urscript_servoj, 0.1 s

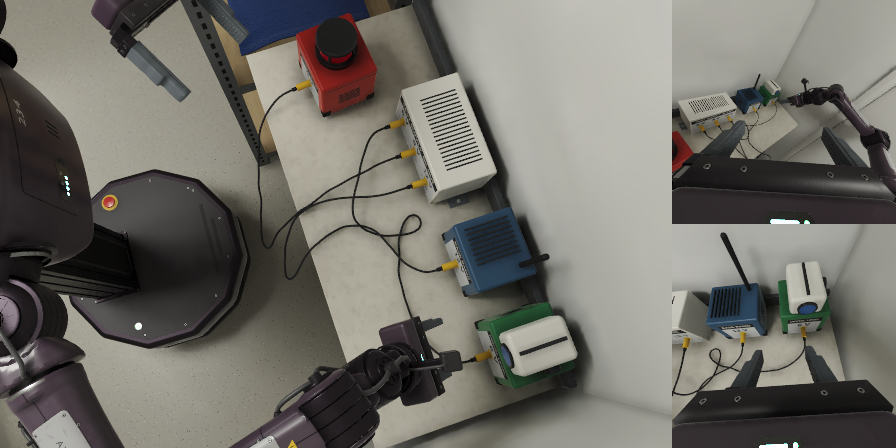R joints 84 77 -74 96 -64 -11 -76, 605 -420 182, 62 2 -78, 3 -100 0, 60. L joints 102 49 -46 130 -67 6 -26, 402 -10 459, 48 -77 -42, -67 -63 39, 110. Torso joints 676. Camera 456 -347 1082, 5 17 -98, 96 -28 0
servoj([1.4739, 1.3365, -1.2893, 1.6786, -1.1084, -0.1951, -1.3274]) # right
rq_move(117) # right
servoj([1.7784, 0.8611, -0.8085, 2.2636, -1.1721, 0.1101, -0.4566]) # left
rq_move(0) # left
set_torso([0.676])

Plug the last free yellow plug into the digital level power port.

servoj([1.4827, 1.3406, -1.2807, 1.7034, -1.1332, -0.1955, -1.3035]) # right
servoj([1.7788, 0.8599, -0.8097, 2.2623, -1.1725, 0.1090, -0.4573]) # left
